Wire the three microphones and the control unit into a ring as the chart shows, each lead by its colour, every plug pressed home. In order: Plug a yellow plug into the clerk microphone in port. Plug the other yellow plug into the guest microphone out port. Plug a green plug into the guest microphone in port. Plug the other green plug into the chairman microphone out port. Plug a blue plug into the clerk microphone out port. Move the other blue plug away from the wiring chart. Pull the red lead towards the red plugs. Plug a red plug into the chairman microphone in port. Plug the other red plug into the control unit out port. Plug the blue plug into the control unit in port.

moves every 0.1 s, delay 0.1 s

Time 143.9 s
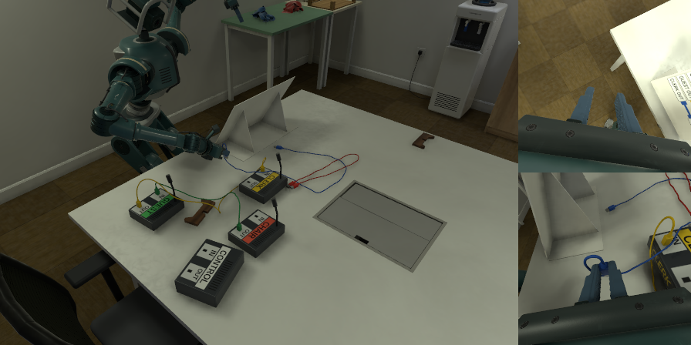C536 R465718579551560561577500436014e368655538 L475637788542591506514500401035e386621799

R522506473e524500501
R524503475
R525501475500500499500
R525502476
R525502477
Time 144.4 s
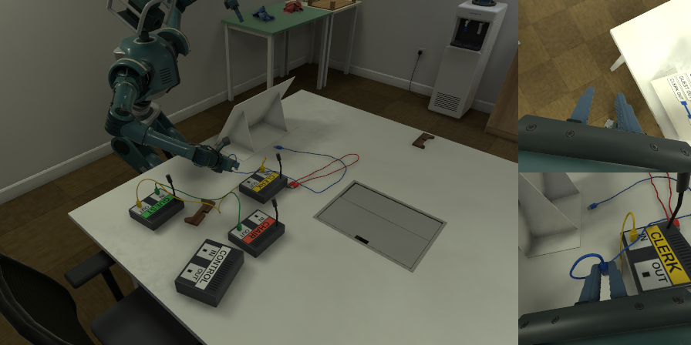C536 R476722565551560562577500436014e381656539 L475637788542591506514500401035e387622799

R526503477
R524502478
R515501486
hold
hold
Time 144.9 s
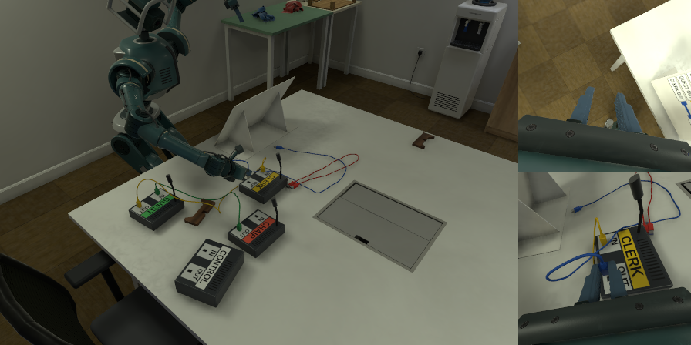C536 R488723554551560562577500436014e395660543 L475637788542591506514500401035e387622799

R500500500
R500501499
R500506499
R500510499
R500512500500499500500
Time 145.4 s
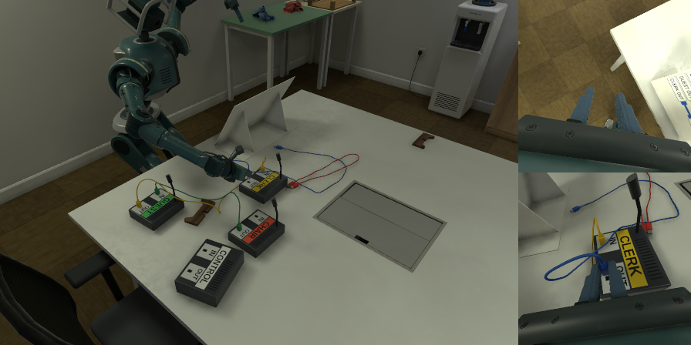C536 R488724553551560561577500436014e395661543 L475637788542591506514500401035e387622799

R500510500
R500508500
R500507500
hold
hold
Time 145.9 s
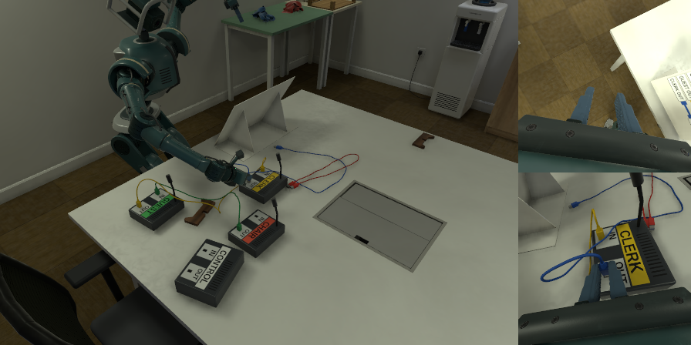C536 R488728553551560562577500437014e397663544 L475637788542591506514500401035e387621799

hold
hold
R501507500
R501510500
R501513500
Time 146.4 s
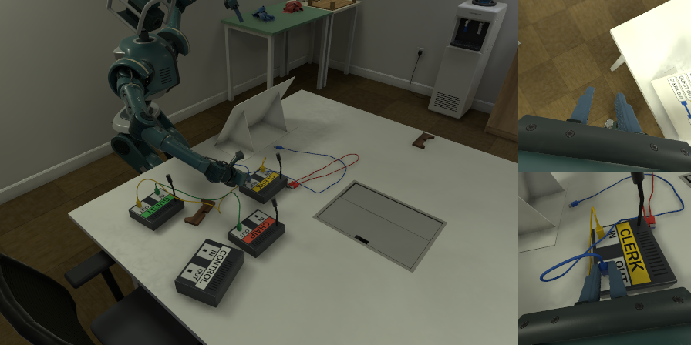C536 R487729553550560562578500437014e397664544 L475637788542591506514500401035e387622799

R501513500
R501513500
hold
hold
hold
R501504500
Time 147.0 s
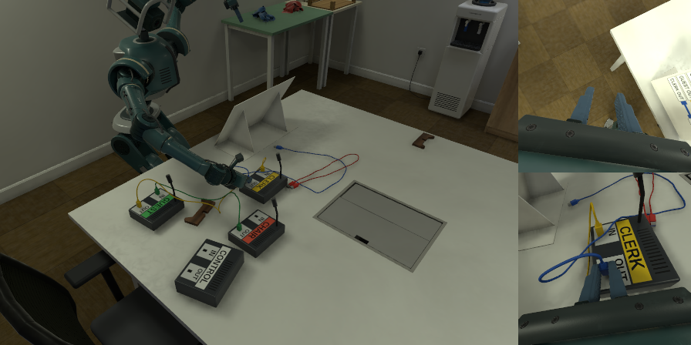C536 R487731553551559563578500437014e398665545 L475637788542591506514500401035e387622799

R501500500
R501499500
hold
hold
R501499500500500499510
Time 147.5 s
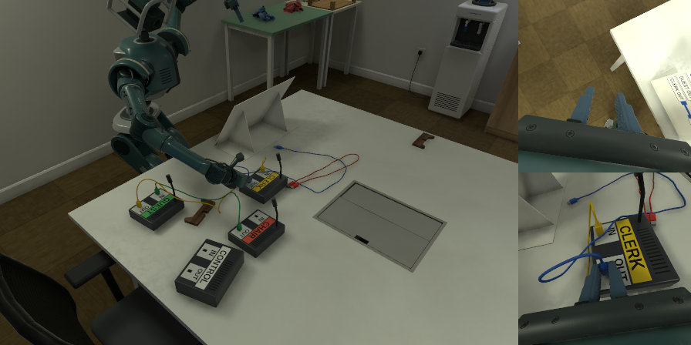C536 R488731553550560562578500437014e397665545 L475637788542591506514500401035e387622799

R501499500500500499504
hold
hold
R499501499500501500514
hold
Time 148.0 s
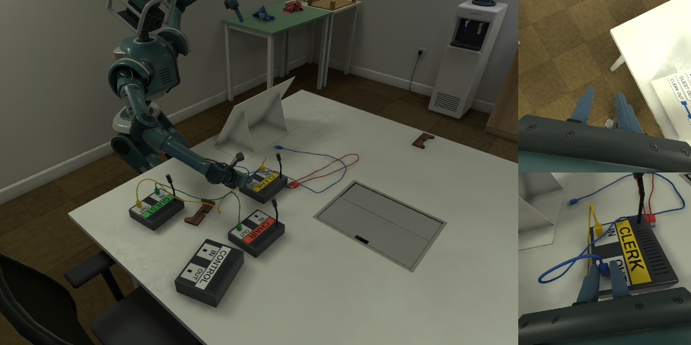C536 R488731553551560562577500437018e397665545 L475637788542591506514500401035e387621799

R500501500
hold
hold
hold
R492491491
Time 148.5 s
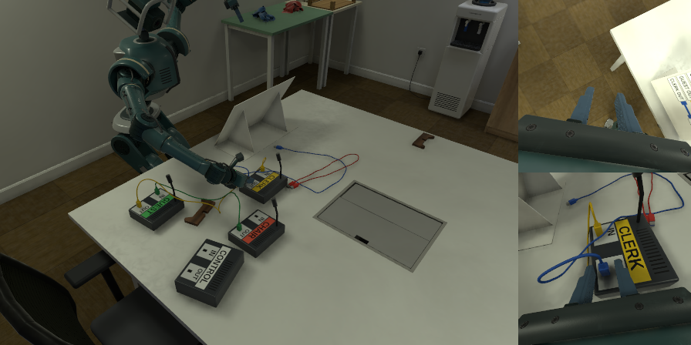C536 R488731553551560561577500436032e397665545 L475637788542591506514500401035e387622799

R485480483
R484469481500500500503
R488461486
R492452492500499501500
R495445496
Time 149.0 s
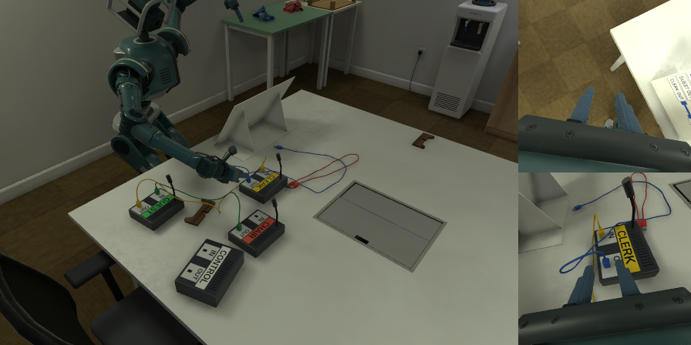C536 R482717546551560561577500436035e390659541 L475637788542591506514500401035e387622799

R498440499
R499442500e491480498
R500463500e495486500
R500487500
R500500500
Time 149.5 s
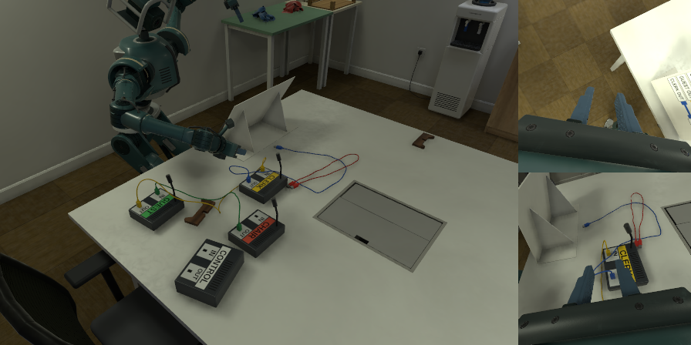C536 R481692546551560561577500436035e384649540 L475637788542591506514500401035e387621799

hold
B500500501
B502500508
B505501520
B508502535
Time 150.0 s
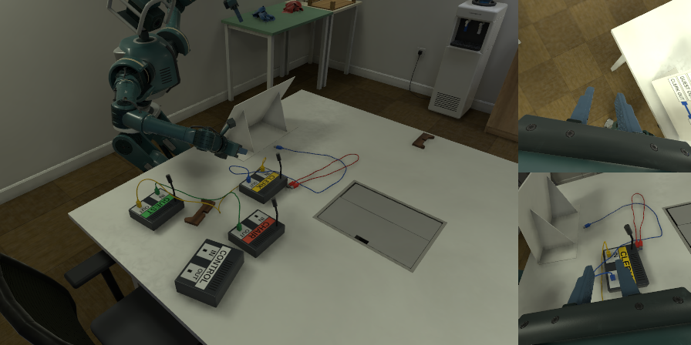C536 R483692547550560562578500438035e385649540 L474637789542591506515500401035e386621799

B511503549
B514503561
B516504569
B517504574
B517504575
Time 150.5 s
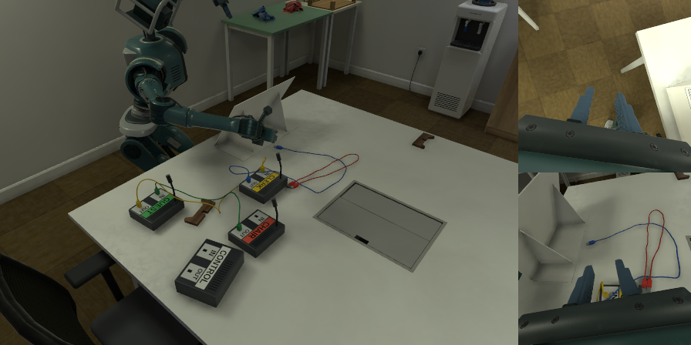C536 R514692574536560571589500455035e416649546 L455637809540591515535500406035e369621801

R500500500 B517504574
B516504570
B515504562
B512503551
B509502538
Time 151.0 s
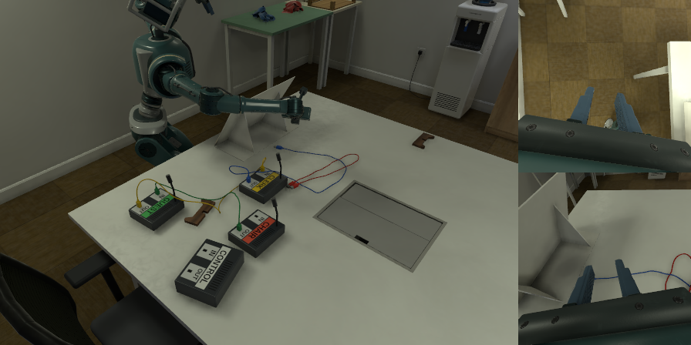C536 R543692615517560578598500478035e456649564 L428637828535591524557500418035e345622798

B505501524
B502500510
hold
hold
hold
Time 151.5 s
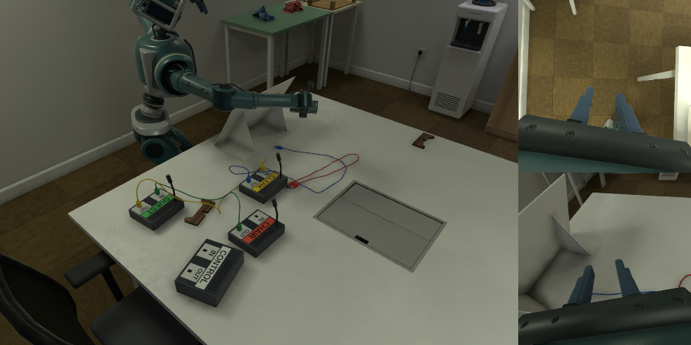C536 R548692625513560579599500484035e467649571 L420637831533591526562500421035e338621796

hold
R496503500496487500500
R492506500492475500500
R491508501490469499500
R491509500490468498500
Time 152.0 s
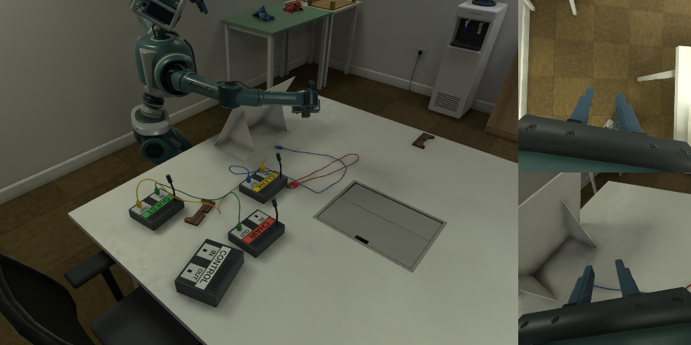C536 R546694625495566575600500506035e472649576 L420637831533591526562500422035e338621796

R491508499491468497500
R491508499491468497500
R492508499491468496500
R493508498492468494500
R494508498492469493500
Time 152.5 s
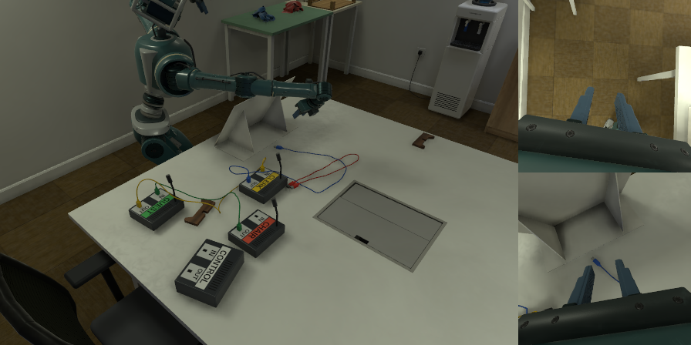C536 R541698624462577551580500560035e486650599 L420637831533591526562500422035e338621796

R494508497493469493500
R495508497494469492500
R496508497495469491500
R497507497496469491500
R497507498497469491500
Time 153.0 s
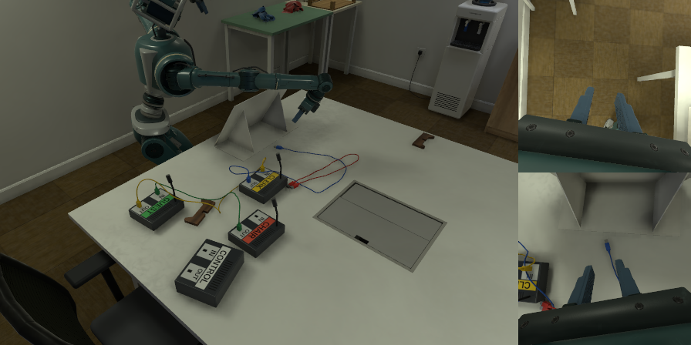C536 R539702623455587517536500593035e489648607 L420637831533591526562500422035e338621796

R498507499499469490500e494486486
R498507498500469490500e493484485
R498507498501469490500e493487484
R499507499502469490500e492492482
R499507501503469490500
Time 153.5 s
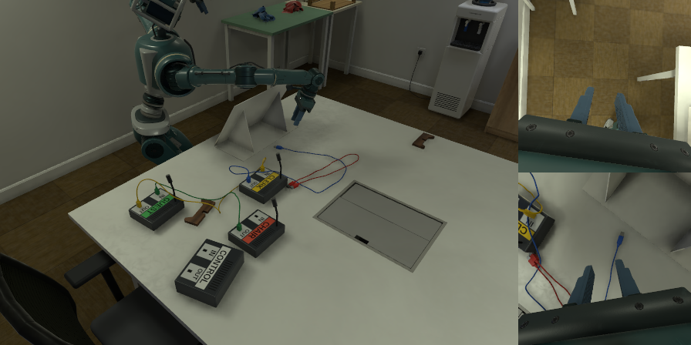C536 R538705622468595493479500598035e486641600 L420637831533591526562500422035e338621796

R500507501504469491500
R499507502505469492500
R499507502506470492500
R499506502507470493500
R499506503507469494500
